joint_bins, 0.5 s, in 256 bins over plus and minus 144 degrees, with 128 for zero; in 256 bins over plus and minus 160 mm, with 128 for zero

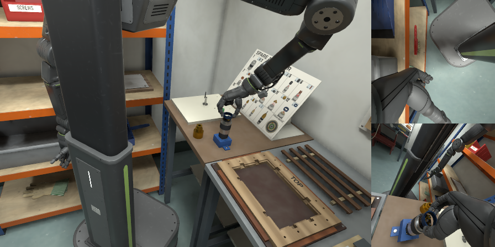R joints 61 82 -117 110 118 -40 -110, 231 -315 938, -1 0 -100, -29 96 1, 30, tips 12 17 104, 20 59 105, 6 60 105, -9 36 47, -18 35 43. L joints -25 9 -8 32 10 -25 10, -111 272 625, -81 -5 -58, -56 -18 81, 81, tips 13 10 103, 18 -89 104, 3 -90 105, -11 -90 102, -24 -88 86. Torso joints 927. Base. Camera -521 -512 1375, 75 37 -55, 49 -87 9

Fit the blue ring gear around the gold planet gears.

127 127 128 127 129 128 127 46 128 128 128 128 128 128 128 128 128 128 128 128 128 128 128 128 128 128 128 128 128 128 255 128 128 128 128 128 128 128 128 128 128 128 128 128 128 128 128 128 128 128
